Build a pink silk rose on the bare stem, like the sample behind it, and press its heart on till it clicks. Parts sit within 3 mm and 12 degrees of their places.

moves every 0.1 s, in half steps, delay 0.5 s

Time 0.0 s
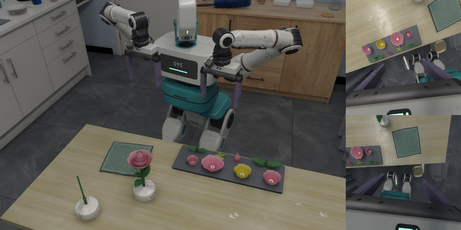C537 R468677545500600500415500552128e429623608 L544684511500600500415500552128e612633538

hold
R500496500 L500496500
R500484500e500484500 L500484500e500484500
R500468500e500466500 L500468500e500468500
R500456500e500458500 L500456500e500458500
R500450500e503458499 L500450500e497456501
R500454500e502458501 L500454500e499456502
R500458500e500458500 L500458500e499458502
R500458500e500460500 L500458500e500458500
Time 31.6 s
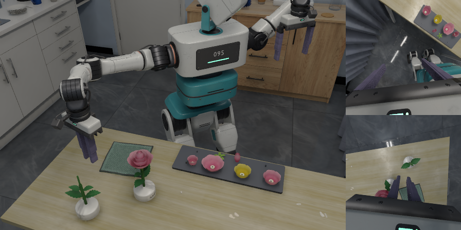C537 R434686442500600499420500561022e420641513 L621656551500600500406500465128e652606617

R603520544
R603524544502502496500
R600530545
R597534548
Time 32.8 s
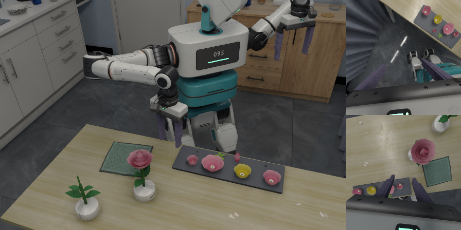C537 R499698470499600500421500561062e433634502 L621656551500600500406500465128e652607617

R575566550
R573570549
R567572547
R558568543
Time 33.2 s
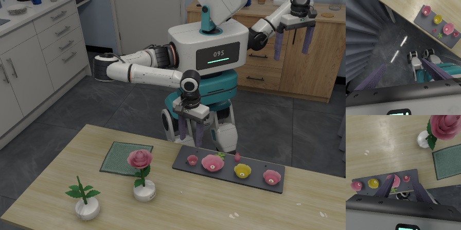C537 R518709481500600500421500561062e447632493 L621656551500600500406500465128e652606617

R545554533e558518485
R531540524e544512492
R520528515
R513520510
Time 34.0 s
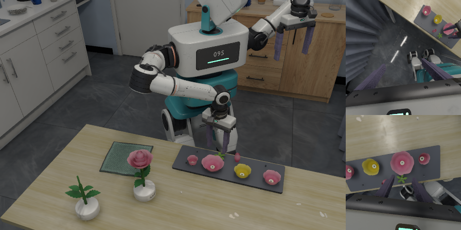C537 R543735499500600500421500561062e476639483 L621656551500600500406500465128e652607617

hold
hold
hold
hold
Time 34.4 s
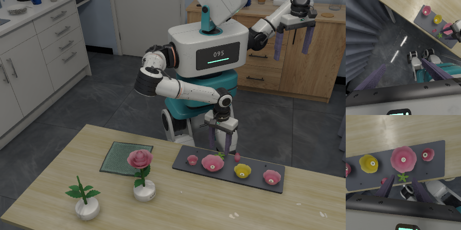C537 R545739500500600500421500561062e479641482 L621656551500600500406500465128e652607617

hold
R500524500
R502546501
R502550501
R500538500500502500500
R500522500
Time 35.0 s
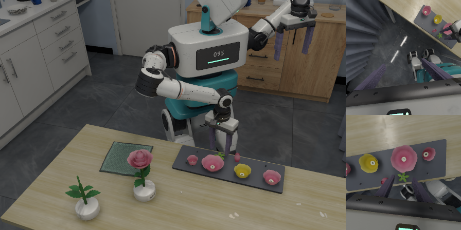C537 R545739500500600500421500561062e479641482 L621656551500600500406500465128e652607617

R500506500500500500500
hold
R500500500500500500485
R500500500
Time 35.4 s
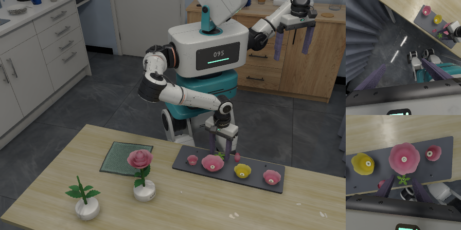C537 R546748500500600500421500562062e481647481 L621656551500600500406500465128e652607617

hold
hold
hold
hold
R500480500500500500497
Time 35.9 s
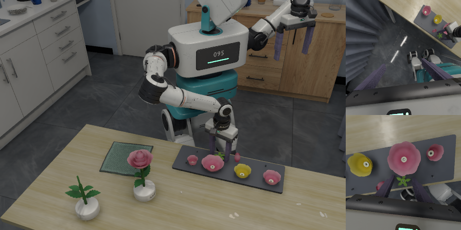C537 R546749500500600500422500562062e481647481 L621656551500600500406500465128e652607617

R498458499499502502500
R491438494499506502500
R484424487500510500500e468454511
R472414478500514500500e446446515
R460412471500516500500
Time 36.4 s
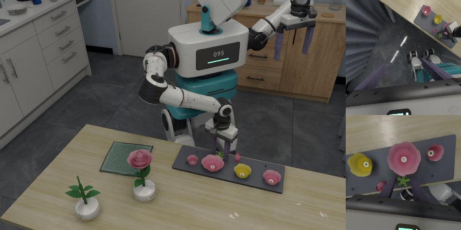C537 R545749500500600500422500562050e481646481 L621656551500600500406500465128e652607617

R450418464500514500500
R444424458500514500500
R436432455501514503500
R433436453501514503500
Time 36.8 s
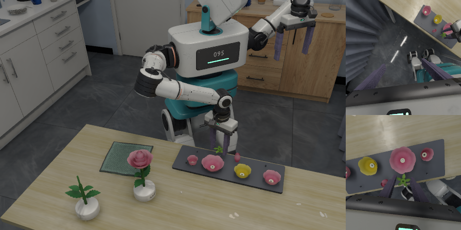C537 R543734498500600500425500566050e473637484 L621656551500600500406500465128e652607617

R429442452500514500500e429492536
R425448452499516502500e431496537
R421452451499516502500e438504535
R421454451501514503500e445506534
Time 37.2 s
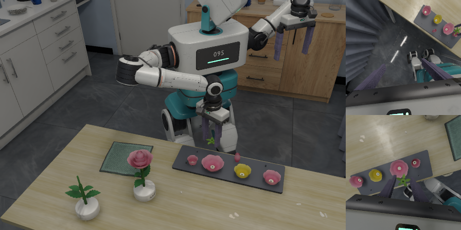C537 R531716490501600500433501574050e456631489 L621656551500600500406500465128e652607617

R418460452501514503500
R416462451499514502500
R412466451499514502500
R411470453499514502500
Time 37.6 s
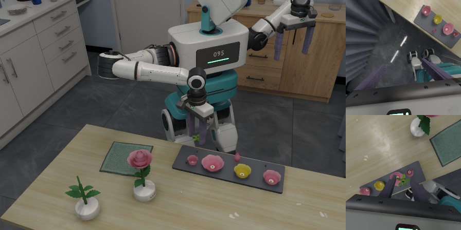C537 R515704480500600500442500582050e440631498 L621656551500600500406500465128e652607617

R411474453499516502500
R409476454499516502500e476510523
R406482455499514502500e478508523
R406486455499514502500
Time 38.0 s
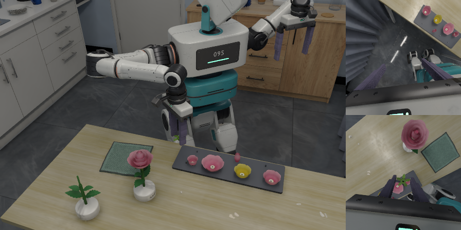C537 R497694469500600500451500587050e430635505 L621656551500600500406500465128e652607617

R405490457499514502500
R404492459499514502500
R404498461499516502500
R403504463499516502500
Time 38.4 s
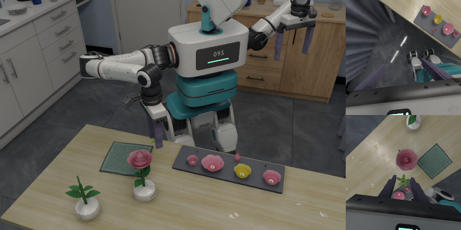C537 R477689459500600501462500592050e423638511 L621656551500600500406500465128e652607617

R402510465498514504500
R402514465498514504500e499500502
R404522465497514501500e501498498
R407526469497514501500
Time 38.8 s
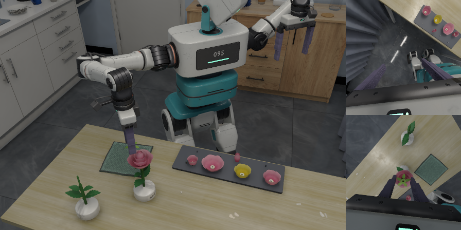C537 R456687450501600501472499596050e421641513 L621656551500600500406500465128e652607617

R418530473499512502500
R435528478499510502500
R457522485498508504500
R473516491
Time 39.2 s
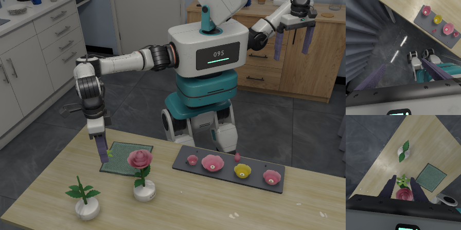C537 R434689443500600501483499599050e420641513 L621656551500600500406500465128e652607617

R481512492499502502500
R483510493499504502500
R491506496
hold
